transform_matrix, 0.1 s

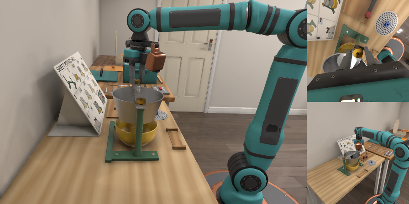R 549 -126 210, 1 0 -100, -75 -66 0, 38. Camera 575 724 425, -11 -93 -34, -99 9 8
matrix: 0.656 -0.755 0.007 0.549 -0.755 -0.656 -0.004 -0.126 0.008 -0.003 -1.000 0.210; gripper: 0.038

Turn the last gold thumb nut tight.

matrix: 0.689 -0.725 0.008 0.550 -0.725 -0.689 -0.002 -0.126 0.007 -0.004 -1.000 0.210
